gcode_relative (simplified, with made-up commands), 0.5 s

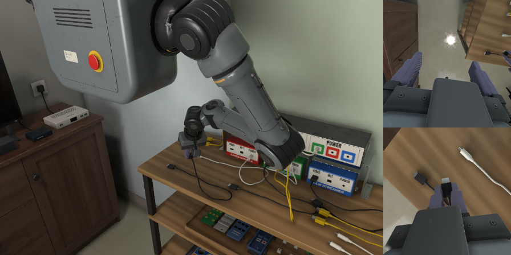R 297 17 72, 22 34 -91, 83 -56 -1, 19. L 360 370 359, 0 0 -100, 0 -100 0, 94. Base. Camera -471 -613 704, 69 55 -46, 60 -80 -5

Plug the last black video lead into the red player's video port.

T1 G91 G1 X40.0 Y-33.3 Z-0.2 A-0.2 B-0.2 C-20.2 S0.3
